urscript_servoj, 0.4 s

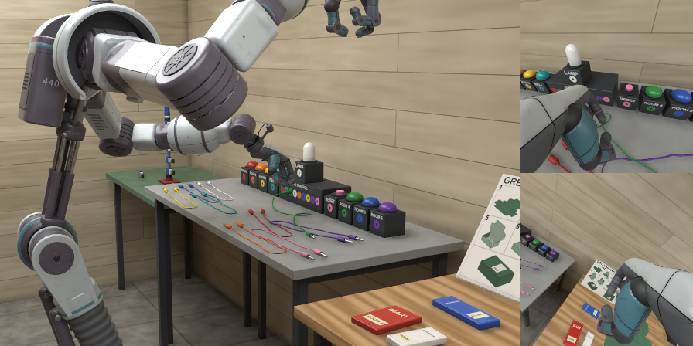R joints 7 82 50 120 88 -99 24, 453 -526 592, 0 0 -100, 100 0 0, 10, tips 24 37 133, 26 80 135, 9 54 93. L joints 46 48 -44 106 32 -66 86, 727 233 116, 14 -43 -89, -85 -51 11, 10, tips 24 -36 133, 26 -80 135, 8 -54 93. Torso joints 541. Base. Camera -356 -1677 553, 45 88 -17, 89 -46 -1
servoj([0.1302, 1.4279, 0.8683, 2.0887, 1.5388, -1.7244, 0.4133]) # right
rq_move(234) # right
set_thumb([0.024, 0.037, 0.133]) # right
set_index([0.026, 0.080, 0.135]) # right
set_middle([0.009, 0.054, 0.093]) # right
servoj([0.8078, 0.8420, -0.7671, 1.8497, 0.5614, -1.1533, 1.4977]) # left
rq_move(233) # left
set_thumb([0.024, -0.036, 0.133]) # left
set_index([0.026, -0.080, 0.135]) # left
set_middle([0.008, -0.054, 0.093]) # left
set_torso([0.541])
set_base([0.000, 0.000, 0.0000])

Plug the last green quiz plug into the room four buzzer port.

servoj([0.1312, 1.4277, 0.8696, 2.0886, 1.5396, -1.7250, 0.4133]) # right
servoj([0.8413, 0.8219, -0.8345, 1.8490, 0.6681, -1.0014, 1.2373]) # left
set_index([0.026, -0.080, 0.136]) # left
set_base([0.000, 0.000, 0.0001])
